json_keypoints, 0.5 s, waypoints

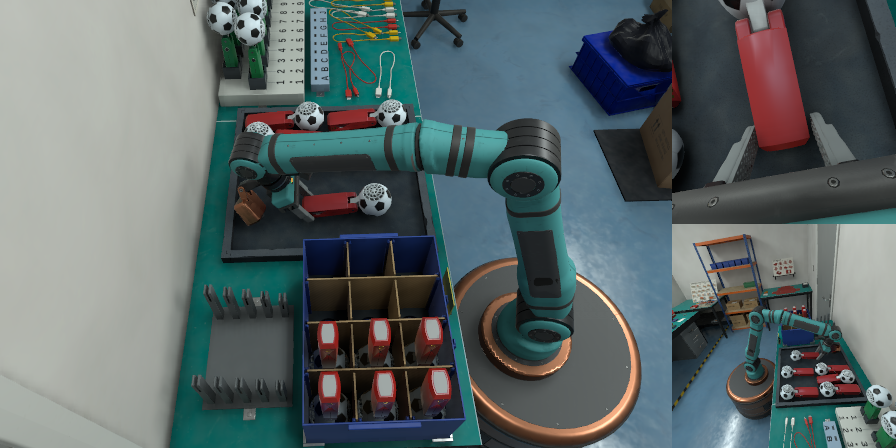R 696 -156 29, -50 -4 -86, -7 100 0, 58. Base. Camera 596 547 1014, 2 -55 -83, -100 -4 0
{"arm": {"points": [755.9, -151.9, 133.1, 698.6, -195.3, 29.3, 692.8, -117.1, 29.5]}, "base": [0.0, 0.0, 0.000]}

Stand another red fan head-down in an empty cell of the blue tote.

{"arm": {"points": [755.0, -152.5, 133.2, 697.7, -185.7, 28.9, 693.3, -127.3, 29.1]}, "base": [0.1, 0.0, 0.000]}
